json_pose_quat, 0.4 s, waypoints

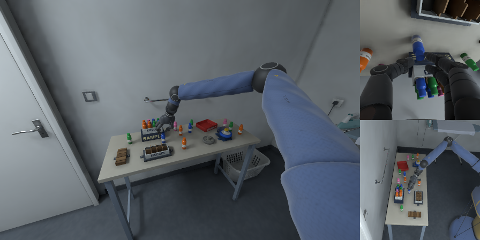R 947 -175 109, 40 20 -89, -9 98 18, 27, tips 0 -25 177, 15 24 178, -15 24 178. Base. Head -19 26. Camera 144 -36 599, 85 -29 -44, -33 -94 0
{"arm": {"position": [0.947, -0.175, 0.109], "rotation": [0.208, -0.026, 0.973, 0.100], "gripper": 0.027, "thumb": [0.000, -0.025, 0.177], "index": [0.015, 0.024, 0.178], "middle": [-0.015, 0.024, 0.178]}, "base": [0.000, 0.000, 0.000], "head": [-0.334, 0.453]}

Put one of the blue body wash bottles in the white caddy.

{"arm": {"position": [0.947, -0.175, 0.097], "gripper": 0.011, "thumb": [0.000, -0.016, 0.177], "index": [0.015, 0.015, 0.178], "middle": [-0.015, 0.016, 0.178]}}
